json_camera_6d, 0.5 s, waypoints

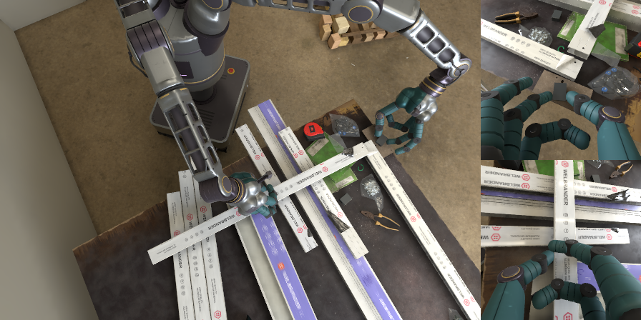R 98 142 1099, 49 17 85, 44 80 -42, 52, tips 0 -30 234, 37 -13 213, 0 50 235, -37 -35 156. L 635 -109 1200, -36 67 65, -80 -58 15, 31, tips 0 27 231, 37 -78 235, 0 -32 234, -37 35 156. Camera 1175, 0 -26 -97
{"right": {"position": [0.098, 0.142, 1.099], "rotation": [0.751, -0.578, -0.319, 0.438, 0.797, -0.416], "gripper": 0.052, "thumb": [0.000, -0.030, 0.234], "index": [0.037, -0.013, 0.213], "middle": [0.000, 0.050, 0.235], "ring": [-0.037, -0.035, 0.156]}, "left": {"position": [0.635, -0.109, 1.200], "rotation": [-0.481, 0.462, -0.745, -0.798, -0.583, 0.153], "gripper": 0.031, "thumb": [0.000, 0.027, 0.231], "index": [0.037, -0.078, 0.235], "middle": [0.000, -0.032, 0.234], "ring": [-0.037, 0.035, 0.156]}}

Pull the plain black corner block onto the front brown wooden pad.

{"right": {"position": [0.095, 0.147, 1.109], "rotation": [0.749, -0.588, -0.305, 0.445, 0.788, -0.425], "gripper": 0.037, "thumb": [0.000, -0.027, 0.234], "index": [0.037, -0.013, 0.213], "middle": [0.000, 0.037, 0.233], "ring": [-0.037, -0.035, 0.156]}, "left": {"position": [0.635, -0.106, 1.204], "rotation": [-0.486, 0.462, -0.742, -0.798, -0.580, 0.162], "gripper": 0.044, "thumb": [0.000, 0.030, 0.235], "index": [0.037, -0.078, 0.235], "middle": [0.000, -0.043, 0.237], "ring": [-0.037, 0.035, 0.156]}}
